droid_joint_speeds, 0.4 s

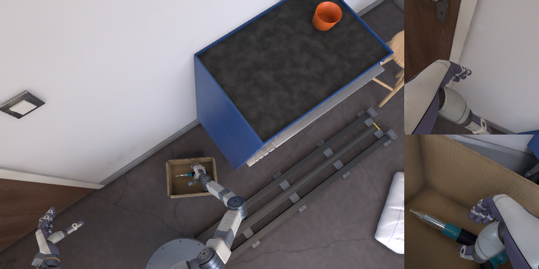R joints 22 50 -69 63 -3 -12 111, 490 -406 63, 10 29 -95, 91 -42 -3, 52, tips 15 13 124, 21 80 125, 4 80 126, -12 85 121, -28 82 109. L joints 124 31 -61 89 80 -97 115, 526 71 979, 37 -70 -61, -82 -55 13, 96, tips 15 12 123, 21 -106 124, 4 -106 125, -13 -107 122, -28 -104 102. Torso joints 202. Base. Camera 304 -342 1924, 20 -14 -97, -58 -82 0

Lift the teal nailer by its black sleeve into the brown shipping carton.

[-0.20, 0.53, 0.29, 0.85, -0.19, -0.19, 0.27, 0.47, 0.000, 0.000, 0.000, 0.000, 0.000, 0.000, 0.000, 0.000, 0.000, 0.000, -0.003, 0.001, 0.000, 0.000, 0.000, 0.00, 0.00, 0.00, -0.01, 0.00, 0.00, 0.00, 0.00, 0.000, 0.000, 0.000, 0.000, 0.000, 0.000, 0.000, 0.000, 0.000, 0.000, 0.000, 0.000, 0.000, 0.000, 0.000, -0.002, 0.000, 0.000, 0.000]
